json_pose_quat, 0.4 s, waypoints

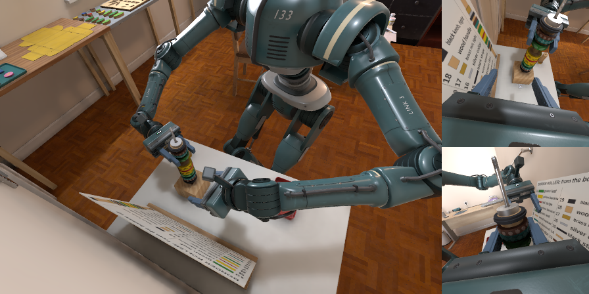R 487 77 237, -20 98 -1, 98 20 0, 49. L 498 189 221, 27 -75 -61, -94 -34 0, 74. Base. Camera 580 454 728, -31 -53 -79, -80 59 -8
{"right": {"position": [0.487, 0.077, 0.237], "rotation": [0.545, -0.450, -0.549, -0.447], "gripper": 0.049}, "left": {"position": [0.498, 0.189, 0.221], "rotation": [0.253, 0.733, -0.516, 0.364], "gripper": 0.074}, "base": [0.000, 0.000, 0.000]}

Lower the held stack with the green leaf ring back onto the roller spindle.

{"right": {"position": [0.486, 0.076, 0.209], "rotation": [0.544, -0.450, -0.549, -0.447], "gripper": 0.039}}
